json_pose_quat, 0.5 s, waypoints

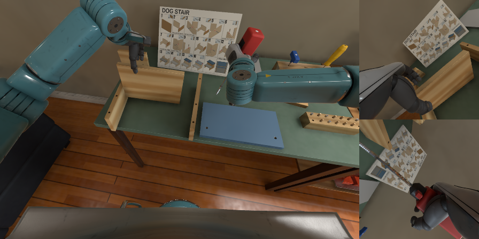R 603 -229 1082, 61 -77 -20, 80 57 19, 0, tips 10 24 123, 20 40 108, 6 30 86. L 595 160 1042, 1 8 -100, -100 5 -1, 59, tips 15 -10 124, 21 -84 125, 4 -83 125. Base. Camera 134 1 1366, 56 1 -83, 2 -100 0
{"right": {"position": [0.603, -0.229, 1.082], "rotation": [0.594, 0.406, 0.659, -0.219], "gripper": 0.000, "thumb": [0.010, 0.024, 0.123], "index": [0.020, 0.040, 0.108], "middle": [0.006, 0.030, 0.086]}, "left": {"position": [0.595, 0.160, 1.042], "rotation": [0.032, -0.688, 0.725, 0.026], "gripper": 0.059, "thumb": [0.015, -0.010, 0.124], "index": [0.021, -0.084, 0.125], "middle": [0.004, -0.083, 0.125]}, "base": [0.000, 0.000, 0.000]}

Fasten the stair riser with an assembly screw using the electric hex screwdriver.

{"right": {"position": [0.606, -0.227, 1.052], "rotation": [0.572, 0.442, 0.661, -0.202], "thumb": [0.011, 0.052, 0.117], "index": [0.020, 0.032, 0.103], "middle": [0.007, 0.024, 0.071]}, "left": {"position": [0.632, 0.131, 1.020], "rotation": [0.044, -0.682, 0.730, 0.032]}}
